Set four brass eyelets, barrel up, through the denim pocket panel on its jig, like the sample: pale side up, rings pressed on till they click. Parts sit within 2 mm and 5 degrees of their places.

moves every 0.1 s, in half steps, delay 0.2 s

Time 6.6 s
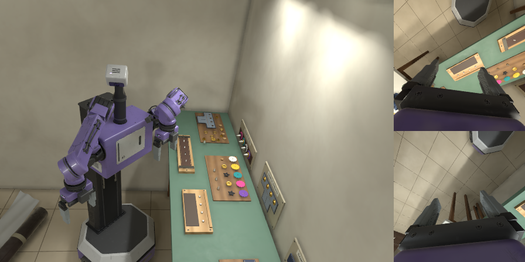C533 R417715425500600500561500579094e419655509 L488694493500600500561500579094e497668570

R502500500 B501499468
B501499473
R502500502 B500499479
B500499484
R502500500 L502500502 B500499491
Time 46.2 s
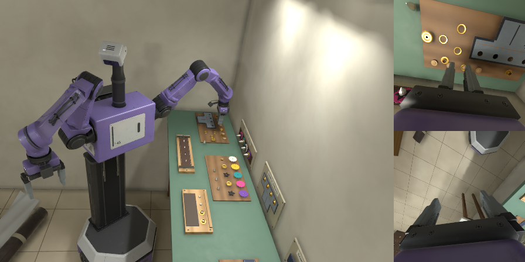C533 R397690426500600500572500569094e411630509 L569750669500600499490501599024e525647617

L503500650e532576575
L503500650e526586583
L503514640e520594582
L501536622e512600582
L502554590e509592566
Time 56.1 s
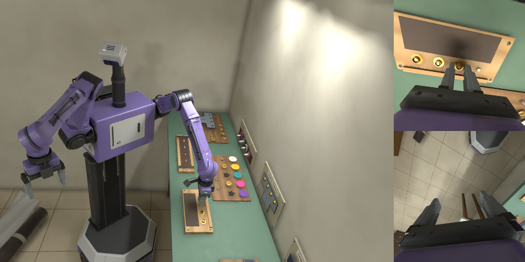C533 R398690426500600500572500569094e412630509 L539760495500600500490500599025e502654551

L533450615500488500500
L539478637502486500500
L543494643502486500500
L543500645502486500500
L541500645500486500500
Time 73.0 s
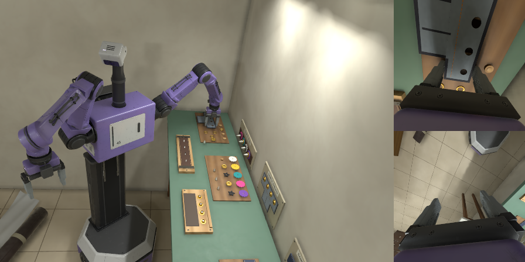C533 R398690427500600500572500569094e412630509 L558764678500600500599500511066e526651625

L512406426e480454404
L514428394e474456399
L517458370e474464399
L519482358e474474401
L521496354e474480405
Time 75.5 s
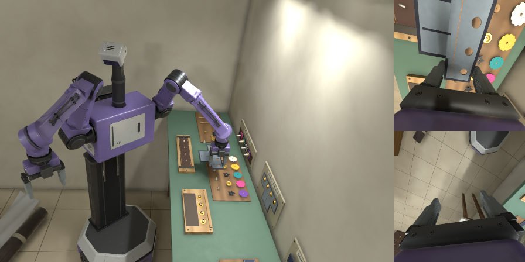C533 R398690426500600500572500569094e412630509 L557748545501600501599498511066e494640563

L463498355e514516484
L463500355e522522480
L463498355e523528474
L463500355e523538467
L463500357498500498500e525544463
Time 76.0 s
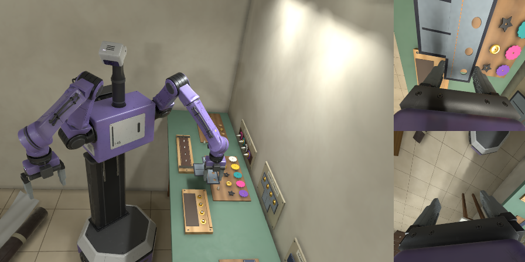C533 R397690426500600500572500569094e412630509 L550747516502600501599498511066e497643559

L463500357e529552459
L463500357e531562455
L465508359e531578447
L467522367e529592445
L472550391498500498500e525596447
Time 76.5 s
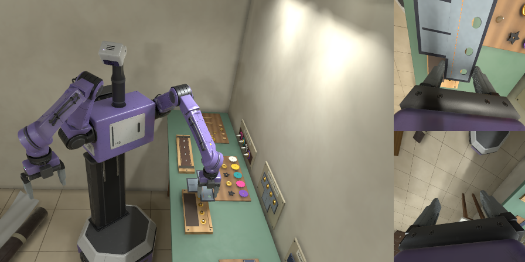C533 R397690426500600500572500569094e412630509 L542748487503600501599497510066e502654551

L480572420e525594457
L489576454e521574470
L496566478
L500542494
hold
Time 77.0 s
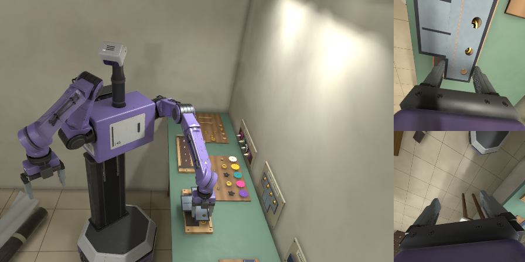C533 R398690426500600500572500569094e412630509 L538759471504600501599496511066e507671542

hold
hold
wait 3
L500504502
L500508502
L502514502
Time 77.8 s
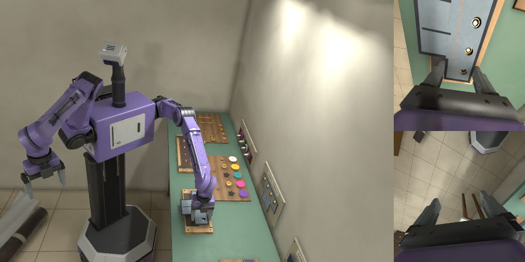C533 R397690426500600500572500569094e412630509 L538762471504600500599496511066e507673542

L502514500
hold
hold
hold
hold
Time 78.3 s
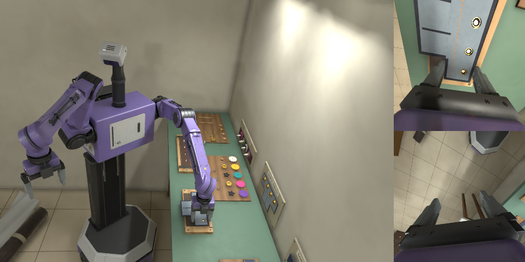C533 R397690426500600500572500569094e412630509 L538764471504600500599496511066e507674541

L498500502500500500510
hold
L500500502
hold
L500498500
L500482500
L500460504500500500460
L506432522500496500460
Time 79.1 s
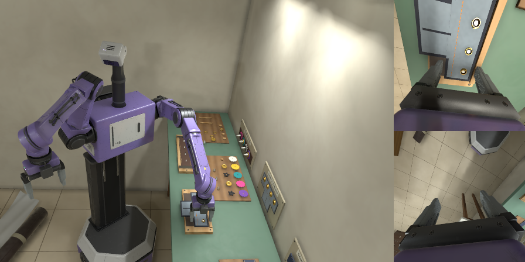C533 R397690426500600500572500569094e412630509 L538764471504600500599496511076e507674542

L513414546500490500471
L522426583500480502500
L529450613500472502500
L533478635500466502500
L537492643500464502500
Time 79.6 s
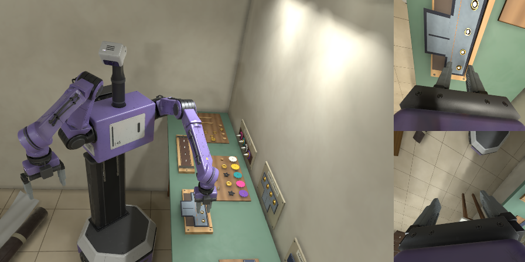C533 R397690426500600500572500569094e411630509 L541751479504600500598496517035e507659550

L537498645500464502500
L537500645500464502500
L537502647500466502500
L537502647502466502500
L537500645502466502500
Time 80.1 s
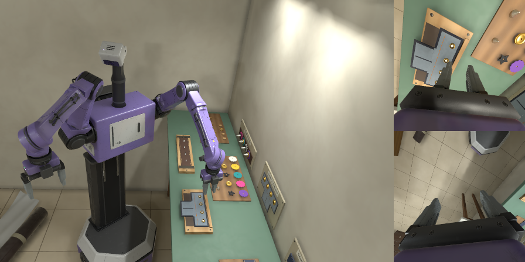C533 R397690426500600500572500569094e411630509 L548750507503600500591497540035e508645565

L537500645502464502500
L537500645500464502500
L537500645500464502500
L535500645500466502500
L535500643500466500500
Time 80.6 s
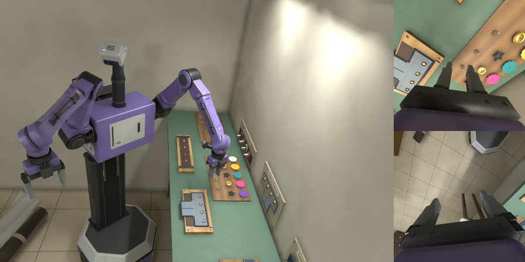C533 R397690426500600500572500569094e411630509 L556750536502600500579499561035e510638580

L533500645500464500500
L531500645502462500500
L527500647502462502500
L523500647502460502500
L517500646500460502500
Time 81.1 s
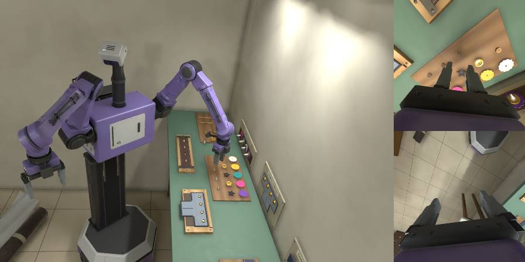C533 R397690426500600500572500569094e411630509 L563750565501600500561500579035e510635594

L511500648500460500500e491494548
L505500648500464500500e487494528
L499500648502466500500e488494508
L493498648502468500500e492496494
L485498648502470500500e498498488
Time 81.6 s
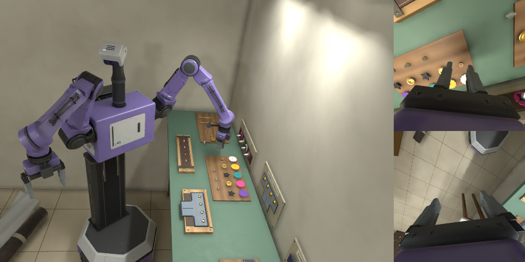C533 R398690427500600500572500569094e411630509 L565750595500600499538501592035e509633604

L475498647502470500500e502500486
L467498645502470500500e506504486
L459498643502468500500e512508488
L453498641502468500500e520512490
L451500639502468500500e530516495
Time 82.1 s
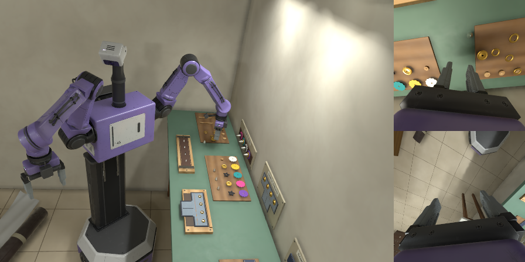C533 R398690427500600500572500569094e411630509 L561750624500600499517501598035e509634602

L451502637502468500500e542524501
L455522623502470500500e552532515
L464542605502474500500e551536535
L474556569e545534545
L487556540502492500500e533528539
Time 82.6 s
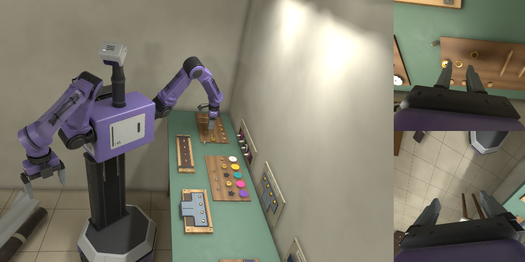C533 R397690426500600500572500569094e411630509 L551751651500600499495501600035e517638605

L494540514
hold
hold
hold
L500500500
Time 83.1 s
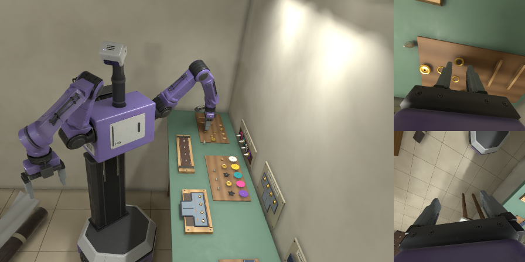C533 R398690427500600500572500569094e411630509 L549760658500600500490500599035e521642610

hold
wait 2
L500512500
L498526500
L498538502
L500538502
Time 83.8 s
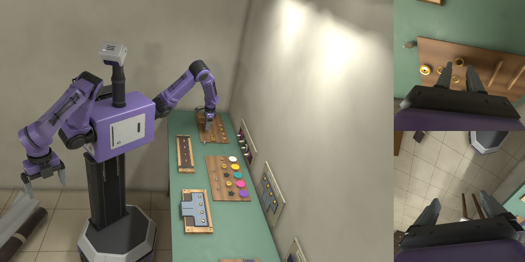C533 R397690426500600500572500569094e412630509 L549761658500600500490500599035e522643611

L500534500
L500528500
L498520498
hold
hold
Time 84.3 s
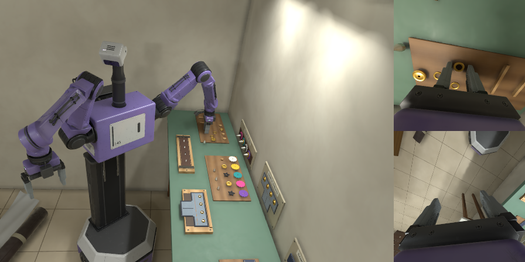C533 R398690427500600500572500569094e411630509 L549768658500600500490500599035e524646615

L500500500500500500465
hold
hold
hold
hold
hold
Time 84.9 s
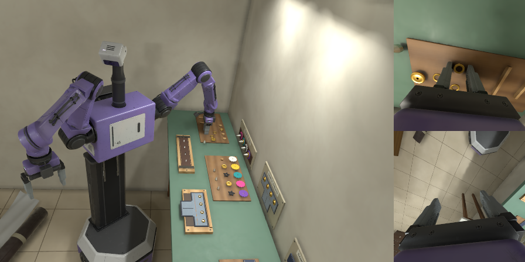C533 R397690427500600500572500569094e411630509 L549769658500600500490500599024e525646615

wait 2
L500480500
L500456496
L506420482
L513400462
L528408427
L538432397e464474399
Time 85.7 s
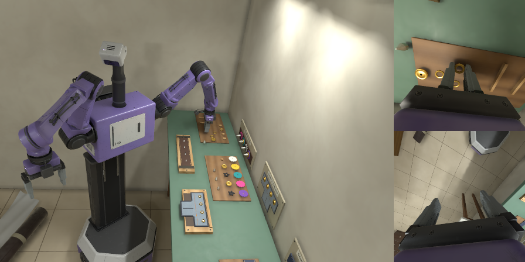C533 R398690427500600500572500569094e412630509 L549761657500600500490500599024e520641608

L549462373e476488399
L551484363e482498406
L551496359e482504416
L547500357e482508420
L541502355
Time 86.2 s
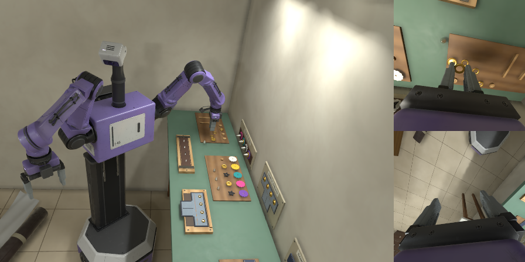C533 R398690426500600500572500569094e412630509 L558750635500600501490499599024e515638588

L533500351
L525502349
L517500348
L509502348e456514429
L501500348
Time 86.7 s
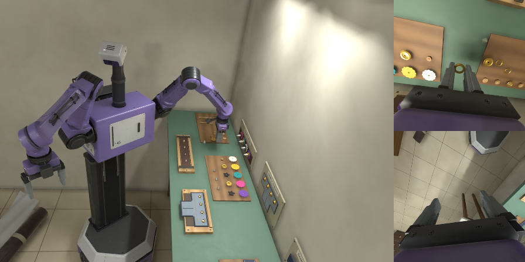C533 R398690426500600500572500569094e412630509 L565750606500600501490499599024e509640573

L493500346
L489500346e453510451
L481502348e461500473
L479502349e470492493
L475500349e480488506
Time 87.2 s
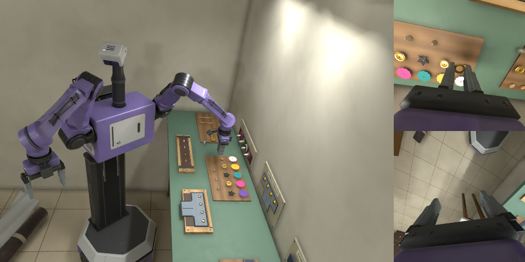C533 R397690426500600500572500569094e412630509 L564750575500600501490499599024e499643561

L473498349e490490510
L469498349e498494508
L467498349e506498504
L465498349e508508492
L465498351e512514486
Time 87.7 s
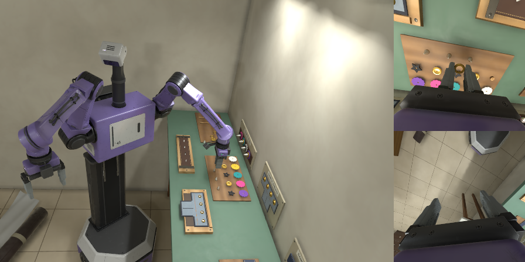C533 R397690427500600500572500569094e412630509 L559750546500600501490499599024e496642561

L465500351e516522480
L465500353e521530476
L467500351e523538469
L467500353e525546465
L467500353e527554459
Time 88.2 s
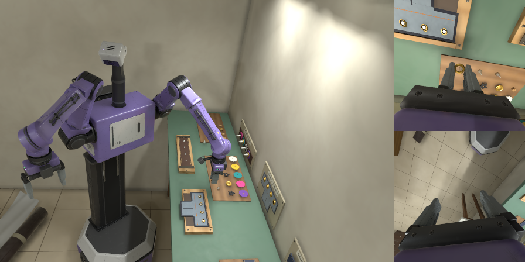C533 R397690426500600500572500569094e412630509 L552750516500600501490499599024e499646557

L465500353e527564455
L465502353e529576451
L467508357e523590447
L471532375e525602449
L478558401e519608452
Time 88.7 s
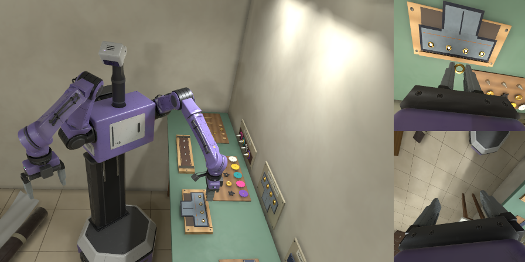C533 R397690426500600500572500569094e412630509 L545750486500600501490499599024e505660548

L487568438e515590464
L495564468
L498542488
hold
hold
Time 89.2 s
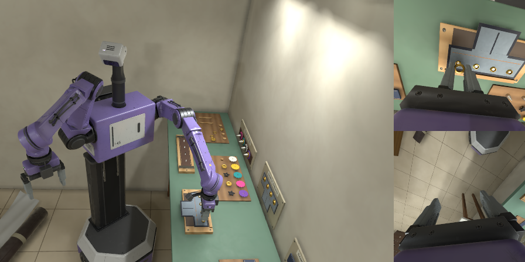C533 R398690426500600500572500569094e412630509 L541760470500600500490500599024e507677541

hold
L500500502
hold
hold
hold
L500506502
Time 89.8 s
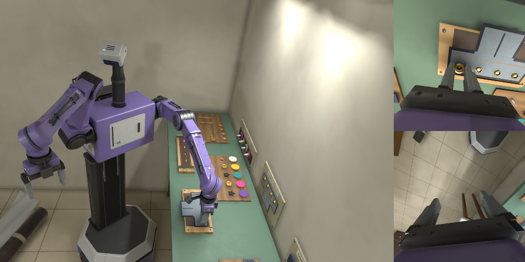C533 R397690426500600500572500569094e412630509 L541762470500600500490500599024e507677540

L502512502
L502516502
L502514500
L500510500
hold
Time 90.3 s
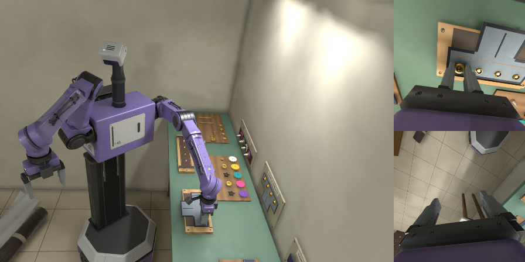C533 R397690426500600500572500569094e412630509 L541764470500600500490500599024e508678540

hold
hold
L500500500500500500510
L500500500500500500507
hold
hold
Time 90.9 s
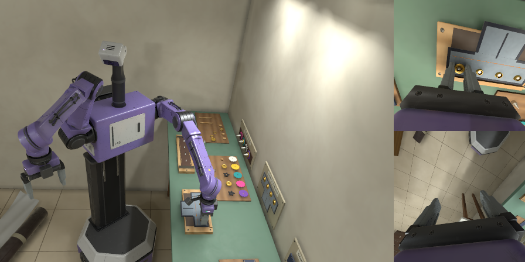C533 R397690426500600500572500569094e412630509 L541765470500600500490500599034e508678540

hold
L500494500
L500490500
L500486500
hold
hold
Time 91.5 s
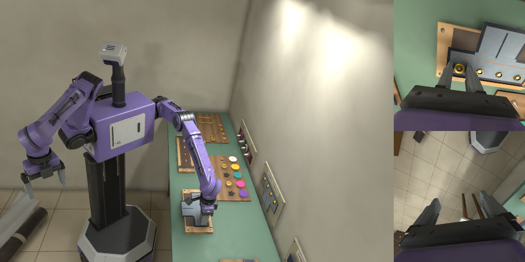C533 R397690426500600500572500569094e412630509 L541764470500600500490500599031e507678540

hold
L500500500500500500487
hold
hold
hold
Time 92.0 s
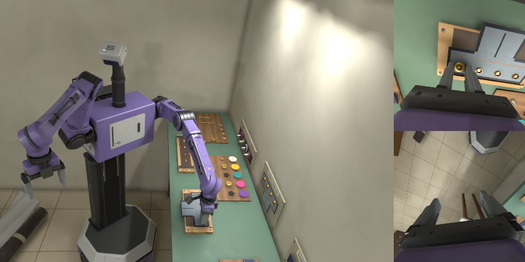C533 R397690426500600500572500569094e412630509 L541763470500600500490500599018e507677540

hold
L500504500
L500508500
L500512500
L500514500
L500516502
L500522502
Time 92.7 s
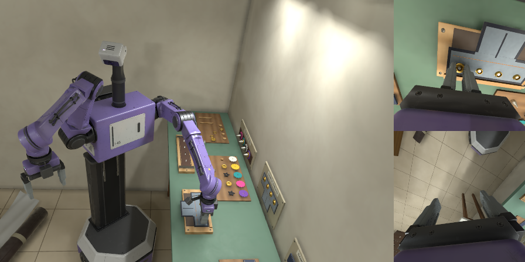C533 R397690427500600500572500569094e412630509 L541764470500600500490500599018e507678540

L500526502
L500532502
L500536502
L500540502
L500546502
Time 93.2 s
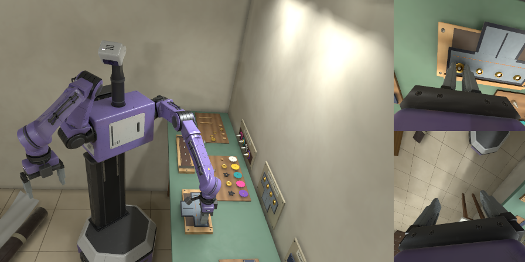C533 R397690427500600500572500569094e412630509 L541764470501600499490501599018e508678540

L500548502
L504506496500500500500
hold
hold
L504506498
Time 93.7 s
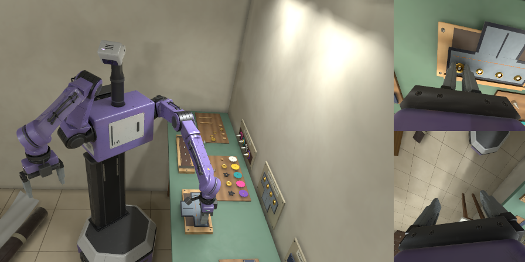C533 R397690427500600500572500569094e412630509 L541764469501600499490501599018e507678540

L504506498500500500500
hold
L504502498
L504484498
L504460504498500500517
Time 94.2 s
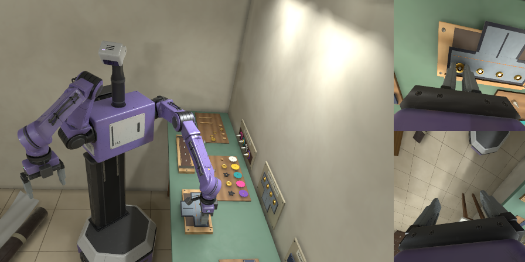C533 R397690427500600500572500569094e411630509 L541764469501600499490501599018e507679540

L507430526
L511416554
L516430592500500500500
L521458619
L527482639
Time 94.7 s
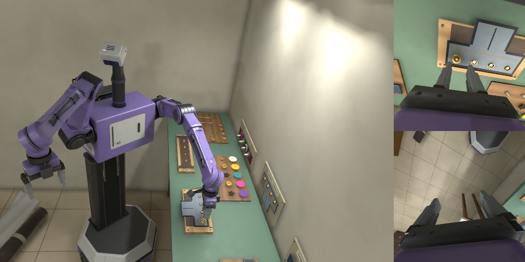C533 R397690426500600500572500569094e412630509 L543752476501600498490502599035e507665545

L531496645
L531500647
L529500647
L527500647
L529500647
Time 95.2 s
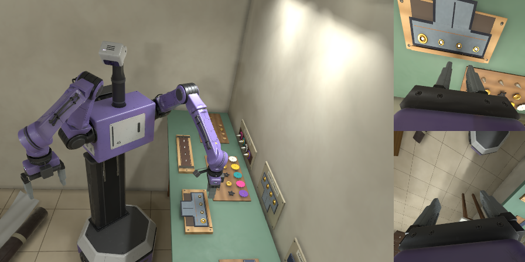C533 R398690426500600500572500569094e411630509 L549750504501600498490502599035e508648561

L529502647504500502500
L529502647
L529502647e516470586
L529500647
L529500647
